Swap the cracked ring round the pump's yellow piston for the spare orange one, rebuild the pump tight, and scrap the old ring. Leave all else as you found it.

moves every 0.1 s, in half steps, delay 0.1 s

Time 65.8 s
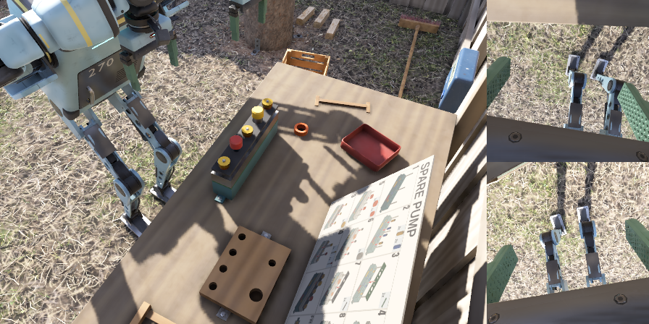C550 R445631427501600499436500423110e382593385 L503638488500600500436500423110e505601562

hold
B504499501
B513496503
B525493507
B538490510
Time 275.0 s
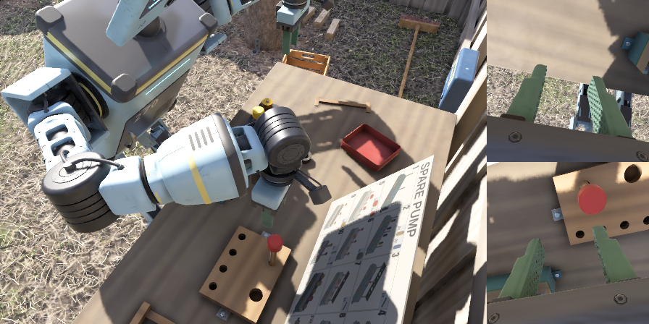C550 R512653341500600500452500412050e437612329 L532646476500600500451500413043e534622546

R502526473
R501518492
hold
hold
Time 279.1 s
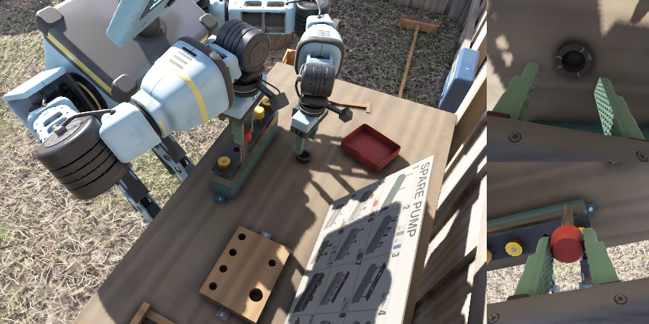C550 R496638386500600499452499412031e439599336 L540684415499600501437500422058e547632492

R478490570e515474529 L500514497
R486504551e515490519
R493514528
R496518511
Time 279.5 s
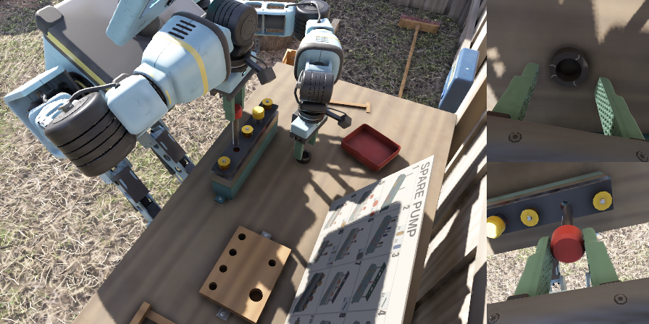C550 R492636399500600499452499412031e442594342 L540686415500600500437500422058e547634491

R498512501
hold
hold
hold
R503508500 L500508500
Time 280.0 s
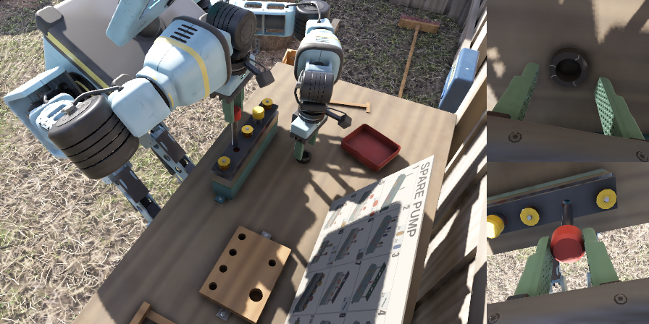C550 R492639400500600500452500412031e443595342 L540686414500600500437500422058e547634491

R503518500499500498500 L500516500
R503524500 L500526500
R500526500 L500528500
R500534500 L499522498
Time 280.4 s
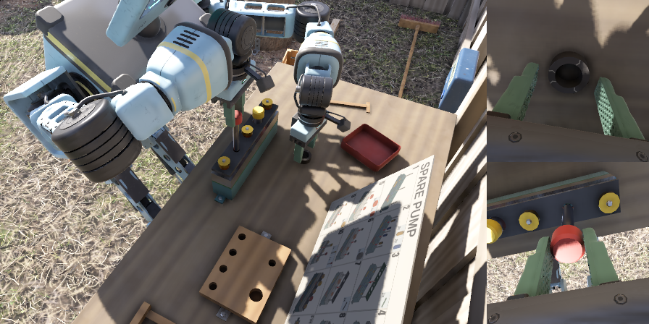C550 R493643400501600499452500412031e443596341 L540690415500600500437500422058e547635491

R500544500 L500514500
R502556499e507520492 L500508500
R502562499e507522492 L500502500500500500460
R500556500e508522494 L500500500500500500460
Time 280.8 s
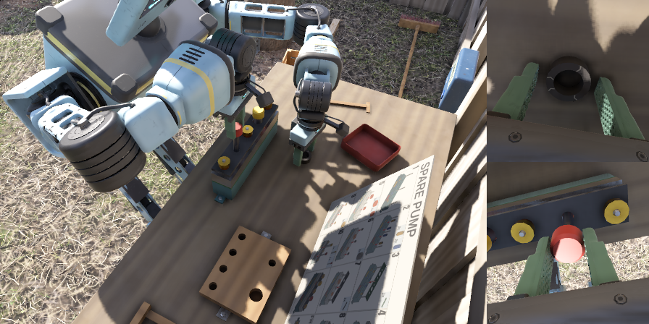C550 R493653400501600499452500412031e445600340 L540693414500600500437500422058e547637491

R500544500 L500500500500500500460
R500530500 L500500500500500500490
R500520500 L500500500500500500490
L500500500500500500490
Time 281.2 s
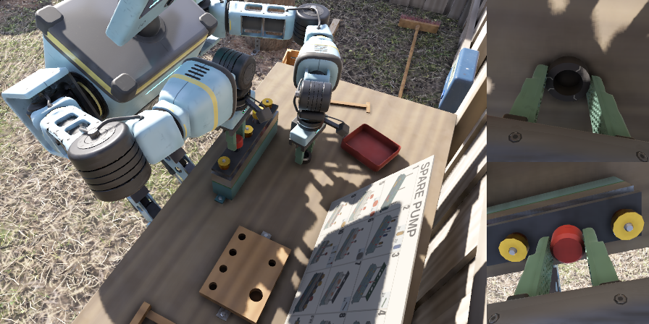C550 R493662400501600499452500412031e446605339 L540693414500600500437500422041e547637491

R500502500
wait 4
R500502500500498500515
hold
R500502500500500500500
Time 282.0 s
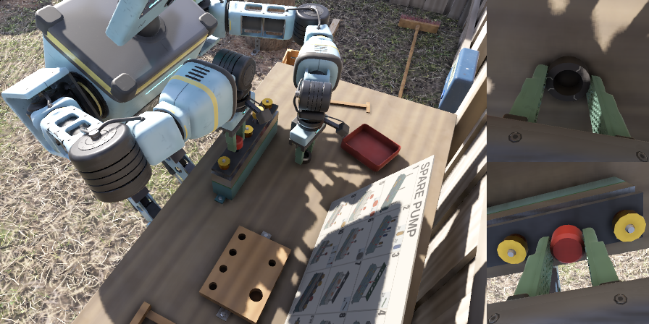C550 R493663400501600499453500412035e446605338 L540693414500600500437500422041e547637491

hold
hold
hold
R500492500
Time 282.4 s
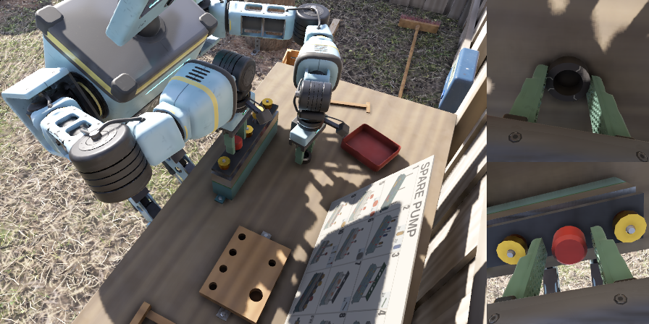C550 R493663400501600499453500412046e446606338 L540693414500600500437500422041e547637491

R500478500
R494460492500500500534 L500490500
R483442478 L500474500
R467438457e449474476 L514458502
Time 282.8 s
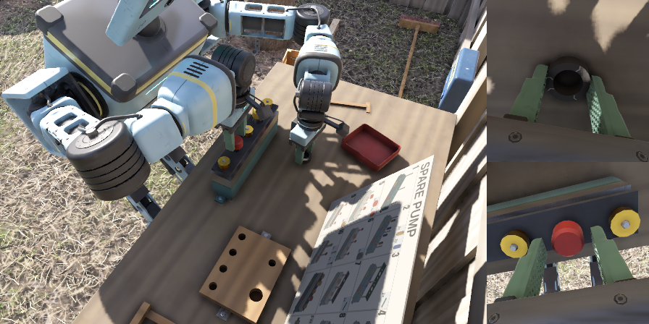C550 R492659399501600499453499412046e445604338 L540692414500600500437500422041e547637491

R453448438e430482461 L536446505
R443460425e419496454 L564448509500498500500
R440466422e415504454 L591466511
R443466423e416508459 L605480513
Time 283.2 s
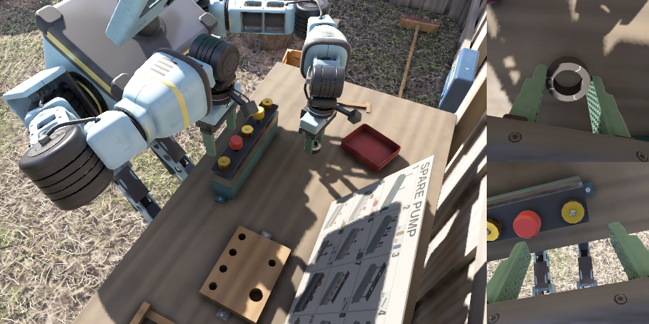C550 R483647387501600499452500412080e431600330 L548682415500600500437500422041e547632492

R443464423e415510464 L611482513
R443466425e417512470 L609482515499498498500
R445470429e422514477 L607484514
R453478438 L597488511
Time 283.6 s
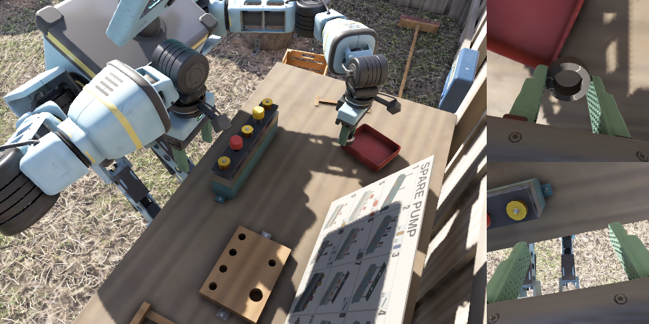C550 R471640371501600499452500412080e413603322 L571678419499600500438499421041e547630491

R464494450 L579502510
R477508467 L553514507
R489516486 L527522502
R498516497 L508518501
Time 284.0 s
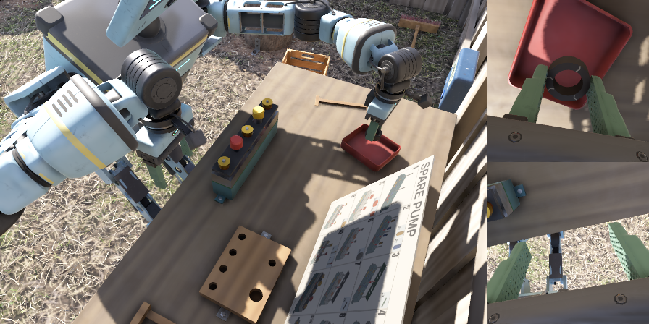C550 R463638360501600499452500412080e401607319 L587678421499600500438499421041e546630486

R500508500 L502510499
L500502500
hold
hold
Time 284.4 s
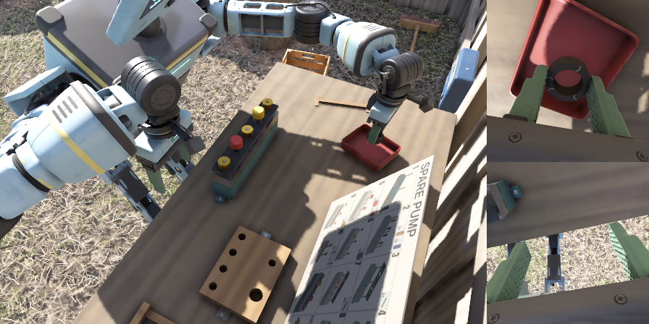C550 R462640359501600499452499412080e401608319 L588680421500600500438500421041e546631485

L497516500500498500500
L496534501
L496546501
L498544501499500498500
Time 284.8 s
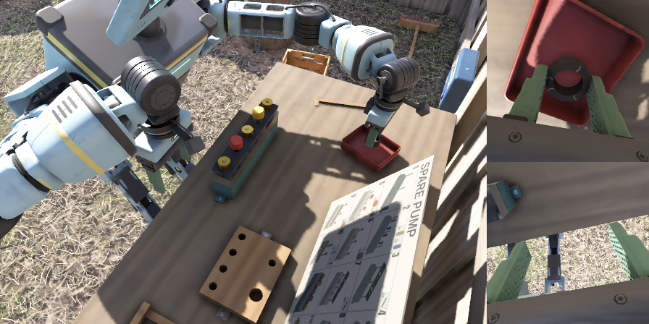C550 R462640359501600499452499412080e401608319 L588685422500600500439500421041e546633486

L500534500
L500524500
L499512498
hold
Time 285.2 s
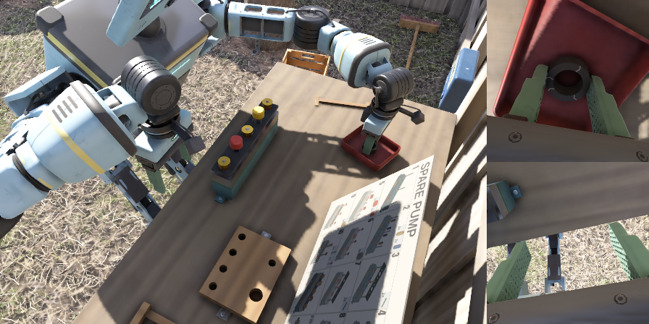C550 R462640359501600499452499412080e401608319 L588692422501600500439500421041e546636487

hold
hold
L500500500500500500515
hold
hold
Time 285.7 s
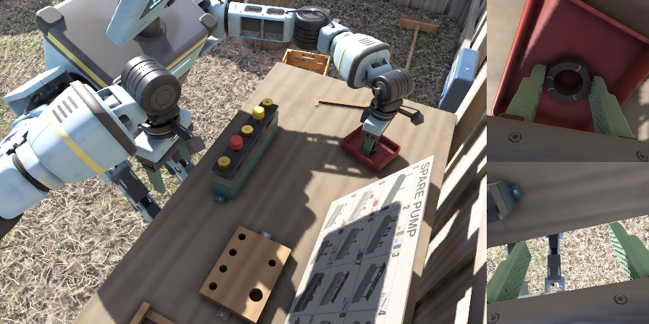C550 R462640359501600499452499412080e401608319 L588692422501600500439500421052e546637487

hold
L500490500
L500476500
L494452502500500500524
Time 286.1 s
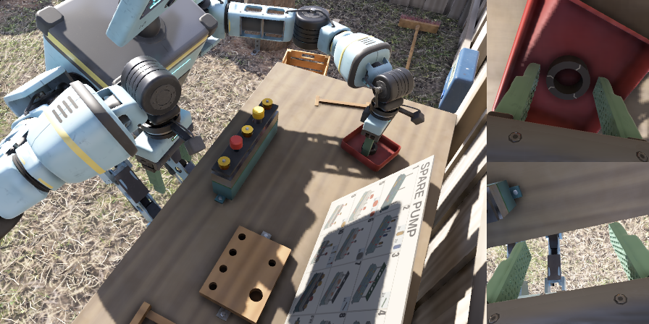C550 R462640359501600499452499412080e401608319 L588690422501600500439500421056e546637487

L485424504
L475406507
L462404509
L456410511e500450523
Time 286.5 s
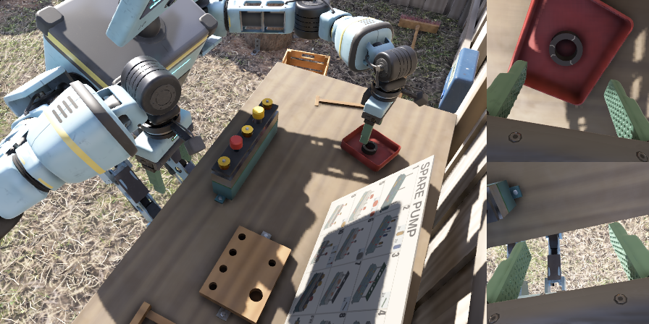C550 R462640359501600499452499412080e401608319 L584674422501600499439500421080e546630489

L456416511
L462432509501500502500
L469456506
L481482505
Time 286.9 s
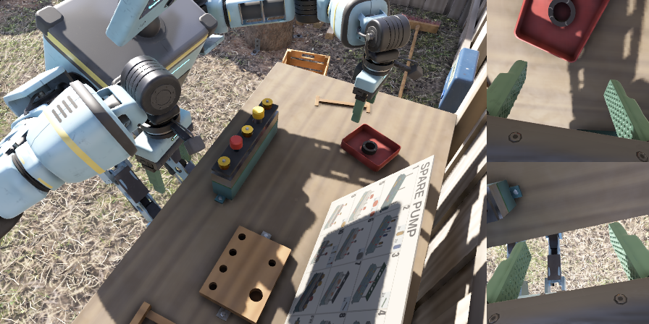C550 R462640359501600499452499412080e401608319 L575658424501600500439500421080e546621493

L490504503
L496514501
hold
hold
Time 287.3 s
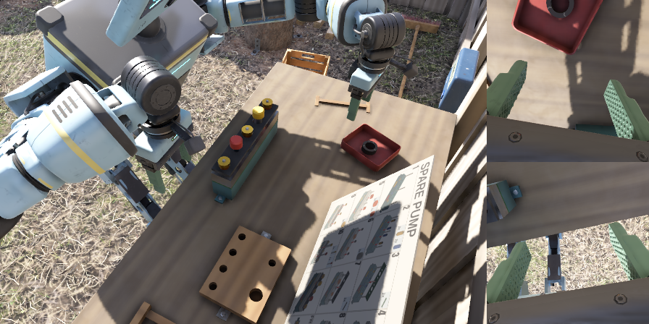C550 R462640359501600499452499412080e401608319 L573658425500600500439500421080e546620495

hold
hold
hold
hold
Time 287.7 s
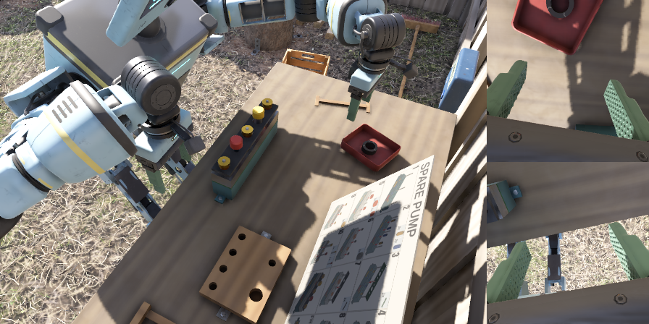C550 R462640359501600499452499412080e401608319 L573658425500600500439500421080e546621495

hold
hold
hold
hold
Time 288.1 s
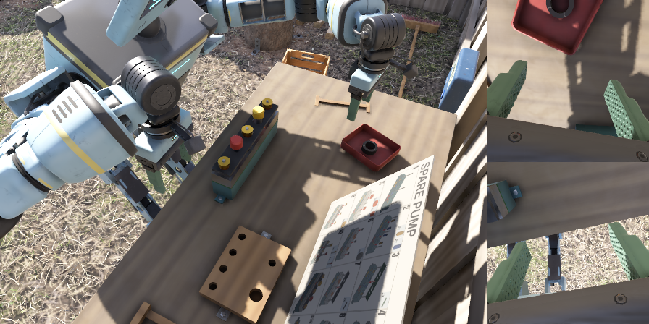C550 R462640359501600499452499412080e401608319 L573658425500600500439500421080e546621495

done
